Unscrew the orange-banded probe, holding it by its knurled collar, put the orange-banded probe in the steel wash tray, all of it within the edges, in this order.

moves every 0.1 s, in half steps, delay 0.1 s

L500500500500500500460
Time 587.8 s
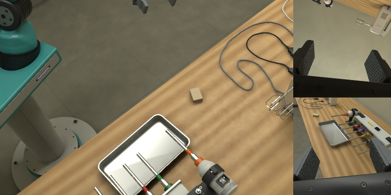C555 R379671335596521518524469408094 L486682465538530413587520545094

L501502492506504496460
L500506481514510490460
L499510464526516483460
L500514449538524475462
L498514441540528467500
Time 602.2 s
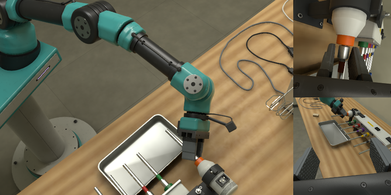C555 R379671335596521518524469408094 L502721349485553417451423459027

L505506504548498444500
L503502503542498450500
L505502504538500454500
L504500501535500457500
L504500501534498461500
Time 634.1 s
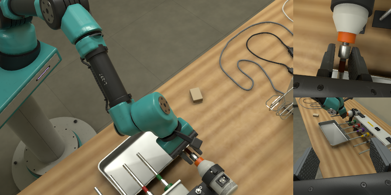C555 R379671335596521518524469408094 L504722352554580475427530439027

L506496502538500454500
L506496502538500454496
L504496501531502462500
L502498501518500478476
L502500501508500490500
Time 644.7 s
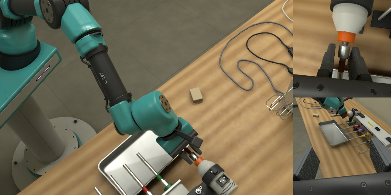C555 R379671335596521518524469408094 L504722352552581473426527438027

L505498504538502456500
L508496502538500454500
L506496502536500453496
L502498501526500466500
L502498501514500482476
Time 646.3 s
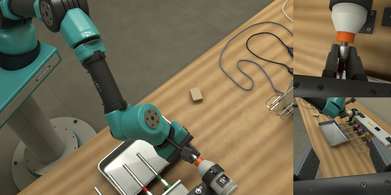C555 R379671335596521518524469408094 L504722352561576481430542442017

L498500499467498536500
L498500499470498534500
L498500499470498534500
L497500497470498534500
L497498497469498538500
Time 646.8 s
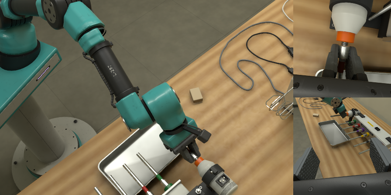C555 R379671335596521518524469408094 L503722351533584457423497436017

L497498497466498539500
L497498497463498543500
L497496497461498548500
L497494497458498551500
L497494497455498553500
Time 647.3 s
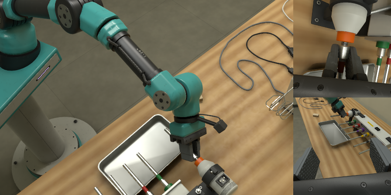C555 R379671335596521518524469408094 L501722350501572431434448446017

L497492497460498546500
L499492497469498538500
L501494498479498527500
L501494498487498515510
hold
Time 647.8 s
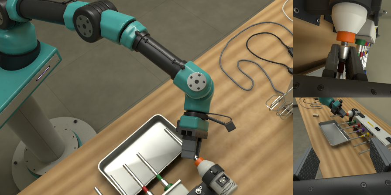C555 R379671335596521518524469408094 L500721350479542412461414468017

hold
hold
hold
L500502500510500489500
L501504503523500474500
L501504503535500457500
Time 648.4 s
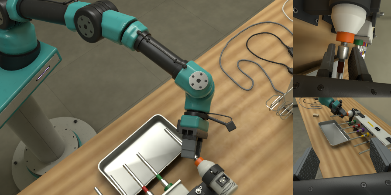C555 R379671335596521518524469408094 L501721350480543412461414467027

L503508503545500445500
L503506503548500444500
L505504504545500447500
L505502504541498452500
L503502503538498456500
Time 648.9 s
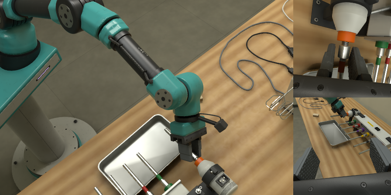C555 R379671335596521518524469408094 L502722351507576435430457443027

L503500503534500461500
L503500503531500462500
L504500501531498464500
L504500501529498463500
L504500501528500465500
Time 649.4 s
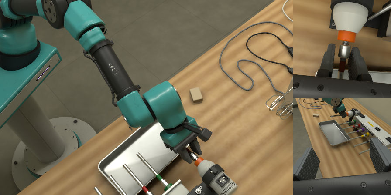C555 R379671335596521518524469408094 L503722352537584461423504436027

L505500504531500462500
L505500504535500457500
L505498504536500455500
L505498504538500456500
L506498502538500454496
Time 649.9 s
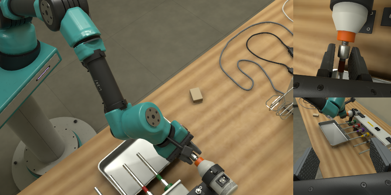C555 R379671335596521518524469408094 L504721352567573485433550444027

L504498501529500463500
L504498501518500478473
L502498501508500490500
hold
hold
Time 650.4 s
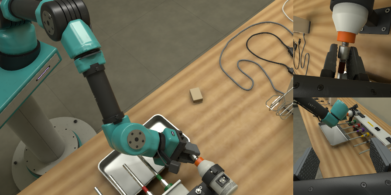C555 R379671335596521518524469408094 L505721352584554499450576459018

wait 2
L502498501500500500500
hold
L500498500493500508500
L498500499483500520500
L498502499472500533500
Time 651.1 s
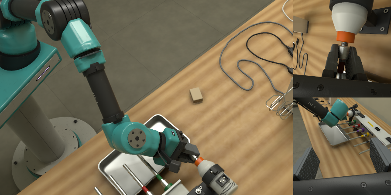C555 R379671335596521518524469408094 L505721352582558497447573456017

L496502499462500544500
L496502499462500546500
L496500499462500544500
L496500499465498541500
L496500499467498537500
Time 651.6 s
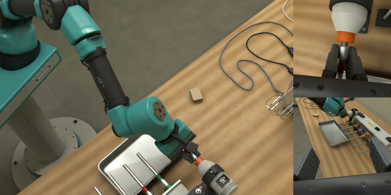C555 R379671335596521518524469408094 L503722352553581474426529439017

L496498499470498534500
L498498499472498533500
L496498499470498534500
L496498499469498536500
L496496499469498538500
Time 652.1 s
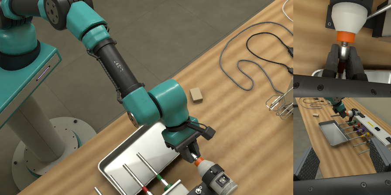C555 R379671335596521518524469408094 L502722351525583451424486437017

L496496499463498543500
L496496499459498548500
L496494499458498551500
L497492497455498553500
L499492497459498548500
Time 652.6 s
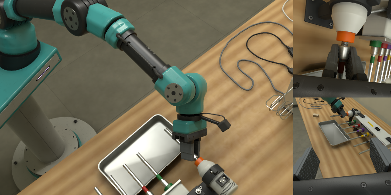C555 R379671335596521518524469408094 L501722350492564423442435452017

L498492499466498539500
L500492500475498530500
L500494500486498517510
L502494501493500508500
L502496501
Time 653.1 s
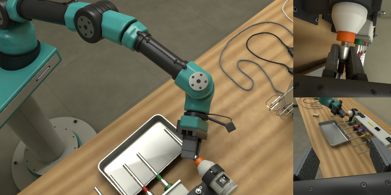C555 R379671335596521518524469408094 L500720349478540411463412470021

hold
hold
L500502500508498490500
L501504503519498475500
L501504503534500461500
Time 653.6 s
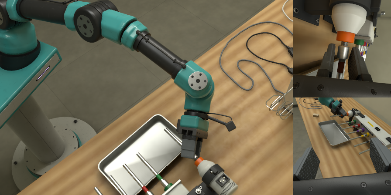C555 R379671335596521518524469408094 L501721350480544413459415466027

L503508503544500449500
L502504501548500444500
L505504504545498447500
L505502504541498452500
L505502504538500456500
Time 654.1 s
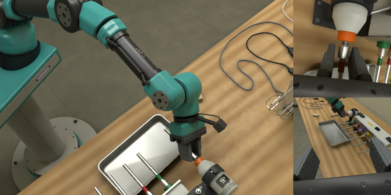C555 R379671335596521518524469408094 L502722351509577437430460441027

L504502501535500459500
L503502503531498462500
L503502503531498464500
L503500503531500464500
L504500501528500465500
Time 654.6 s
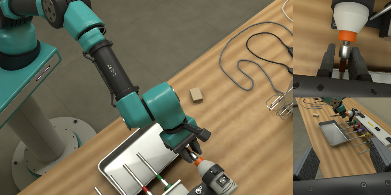C555 R379671335596521518524469408094 L503722352539584462423506436027

L504500501531500462500
L505500504535500459500
L505498504535500457500
L505496504536500453500
L506496502538500454500
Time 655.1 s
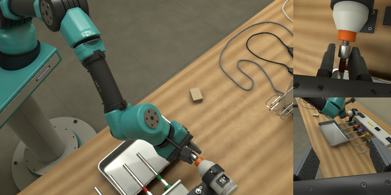C555 R379671335596521518524469408094 L504721352568572487434552446027

L504498501532500460496
L504498501519500475500
L502498501510500489475
hold
L502498501
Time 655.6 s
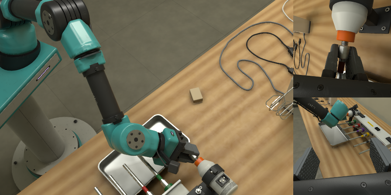C555 R379671335596521518524469408094 L504721353584554499450577459017

hold
L502498501494500506500
L500500500486500517500
L499500497474500529500
L497502497463500543500
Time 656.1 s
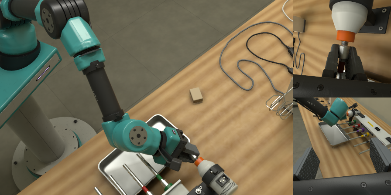C555 R379671335596521518524469408094 L504721353579561495444569454017

L497502497458500550500
L497502497460500546500
L497500497464498541500
L497500497467498537500
L499498497470500534500
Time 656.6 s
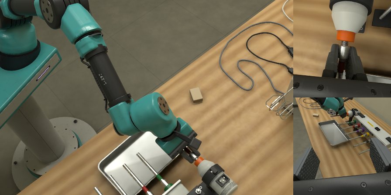C555 R379671335596521518524469408094 L503722352548582470425521438017

L498498499470500534500
L499498497470498534500
L497498497469498536500
L497496497467500537500
L497496497465498541500
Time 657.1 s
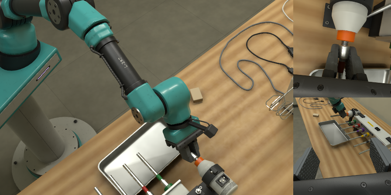C555 R379671335596521518524469408094 L502722351520582446425478438017

L497496497460498546500
L497494497459498548500
L499492497464498541500
L501492498470500532500
L501494498480500521500
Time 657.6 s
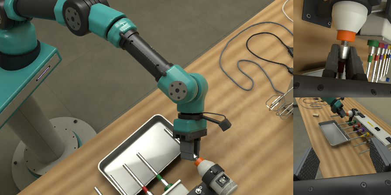C555 R379671335596521518524469408094 L501722350490562422444432453017

L503494499491500510500
L503496499
hold
hold
L500500500500500500500
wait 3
L500500500500500500510
hold
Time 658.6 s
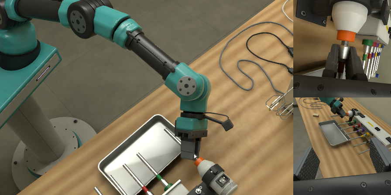C555 R379671335596521518524469408094 L501721350486556418449425457017

hold
hold
L500500500503500497500
L502500501511500485500
L504500501523502474500
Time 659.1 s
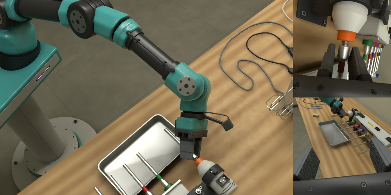C555 R379671335596521518524469408094 L501721350487557419448426457027

L503502503539504464500
L504504506552506458500
L503502503557506454500
L505502504557504455500
L503500503559502456500
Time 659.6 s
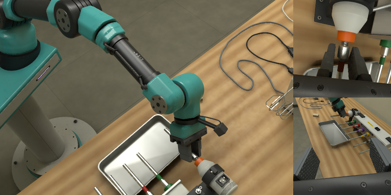C555 R379671335596521518524469408094 L502722351507583445428466440027

L505500504559500456500
L505500504559498454500
L507500504560496450500
L505498504557496449500
L503500503545498452500
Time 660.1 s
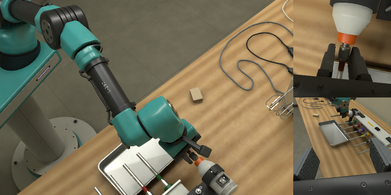C555 R379671335596521518524469408094 L503721352544590494427531439027

L503498503531500462496
L502500501521500475500
L502498501511500487475
hold
hold
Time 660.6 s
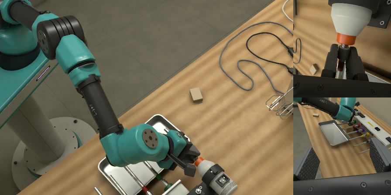C555 R379671335596521518524469408094 L504721353568572516442565452018

hold
L502500501496500505500
L500502500487500515500
L500502500476498528500
L498504499465498543500
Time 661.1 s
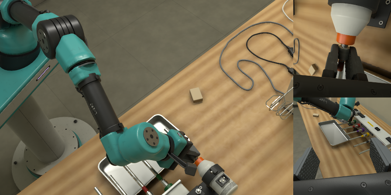C555 R379671335596521518524469408094 L503721353564576513439561449017

L496504499459500548500
L496502499462498544500
L496500499472498533500
L497500501483500520500
L497500503491500510500
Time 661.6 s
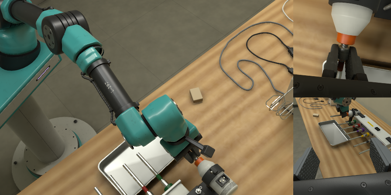C555 R379671335596521518524469408094 L503721352531594486424516437017

hold
L498498499499500502500
L498498499
hold
L496500505498502499500
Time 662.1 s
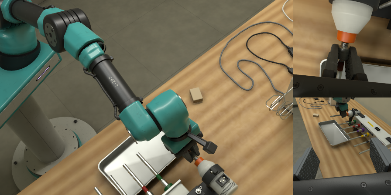C555 R379671335596521518524469408094 L502721353527595482424510436017

L485498514495508496500
L472496522487518494500
L461494523482530492500
L455498521477538493500
L455502515478540495500
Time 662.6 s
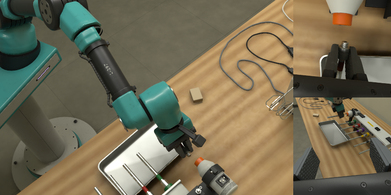C555 R379671335596521518524469408094 L497721356528591471416508446017

L456510513481544500500
L452520512488546504500
L455530510498542506500
L463538509506532506500
L476538509511520506500
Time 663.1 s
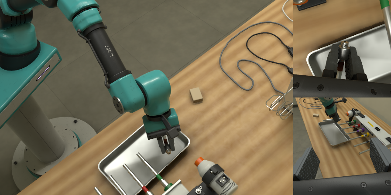C555 R379671335596521518524469408094 L484725360512586451402503482017

L487522506
L496506501504502501500
hold
hold
L499506502502500501500
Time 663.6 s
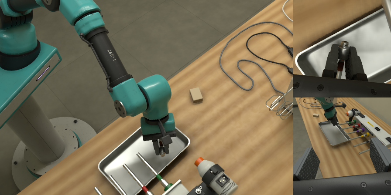C555 R379671335596521518524469408094 L481730361505589455400501491017

L498512506504500501500
L498522508508500502500
L498526508510500501500
L498530506510500501500
L500528506508498502500
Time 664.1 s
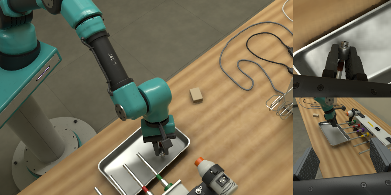C555 R379671335596521518524469408094 L480734362504591459400500491017

L501524503
L502516501
L502508501501500498500
hold
hold
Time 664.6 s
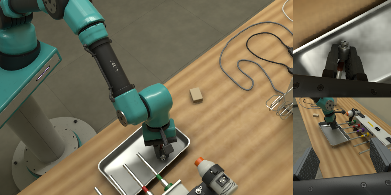C555 R379671335596521518524469408094 L481740363504593463401500490017

L500500500500500500510
L500500500500500500508
hold
hold
L500496500
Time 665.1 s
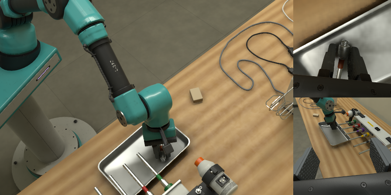C555 R379671335596521518524469408094 L481740363504593463401500490025

L497478501
L494452504500500500505
L484428516
L472412529
L456416544
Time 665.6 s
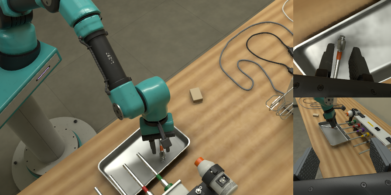C555 R379671335596521518524469408094 L479730365504593463401500490030

L446428554
L450446551
L463466534
L482484517
L494494506
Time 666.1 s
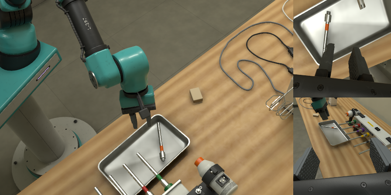C555 R379671335596521518524469408094 L467713376505593462401501490030

L499500502501500503500
L500500500
hold
hold
hold
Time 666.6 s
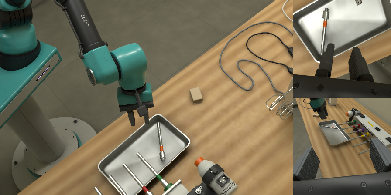C555 R379671335596521518524469408094 L466712377504593463401500490030

L500500500
hold
hold
hold
hold
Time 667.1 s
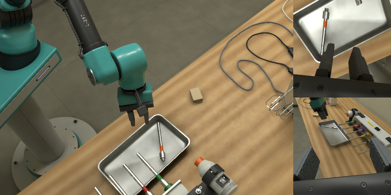C555 R379671335596521518524469408094 L467712377504593463401500490030

hold
hold
hold
hold
hold
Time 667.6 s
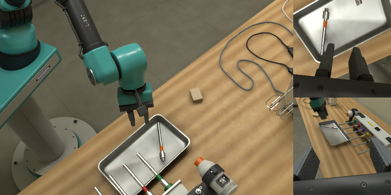C555 R379671335596521518524469408094 L467712377504593463401500490030

done
